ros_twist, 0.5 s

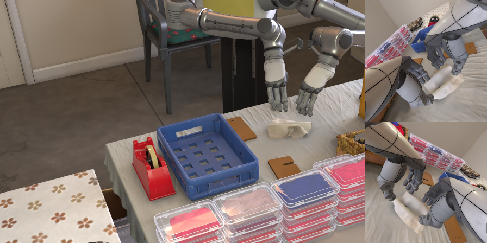R 536 355 81, 3 16 -99, 97 23 6, 34, tips 14 26 134, 25 76 136, 6 76 135, -11 77 131. L 529 431 80, -1 -11 -99, -98 21 -2, 38, tips 14 -23 134, 25 -78 135, 6 -78 135, -11 -79 131. Camera 2055 782 1030, -74 -39 -54, -43 90 -7

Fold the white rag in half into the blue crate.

right_twist: {linear: {x: -0.001, y: -0.001, z: -0.014}, angular: {x: 0.00, y: 0.00, z: 0.00}}
right_gripper: {position: 0.034}
right_thumb: {thumb_x: 0.000, thumb_y: 0.000, thumb_z: 0.000}
right_index: {index_x: 0.000, index_y: 0.000, index_z: 0.000}
right_middle: {middle_x: 0.000, middle_y: 0.000, middle_z: 0.000}
right_ring: {ring_x: 0.000, ring_y: 0.000, ring_z: 0.000}
left_twist: {linear: {x: 0.000, y: 0.000, z: -0.014}, angular: {x: 0.00, y: 0.00, z: 0.00}}
left_gripper: {position: 0.038}
left_thumb: {thumb_x: 0.000, thumb_y: 0.000, thumb_z: 0.000}
left_index: {index_x: 0.000, index_y: 0.000, index_z: 0.000}
left_middle: {middle_x: 0.000, middle_y: 0.000, middle_z: 0.000}
left_ring: {ring_x: 0.000, ring_y: 0.000, ring_z: 0.000}
